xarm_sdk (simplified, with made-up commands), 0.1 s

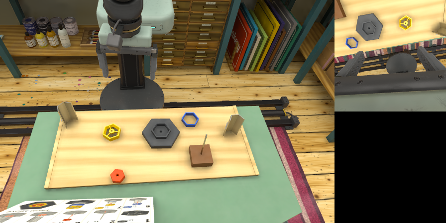R 581 46 985, 4 -1 -100, -10 -99 1, 108. Camera 1034 85 1401, -61 9 -78, 8 100 5
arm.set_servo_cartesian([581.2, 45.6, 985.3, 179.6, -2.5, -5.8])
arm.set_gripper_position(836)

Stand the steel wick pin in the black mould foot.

arm.set_servo_cartesian([613.1, 94.5, 971.2, 180.0, -4.7, -9.3])
arm.set_gripper_position(527)
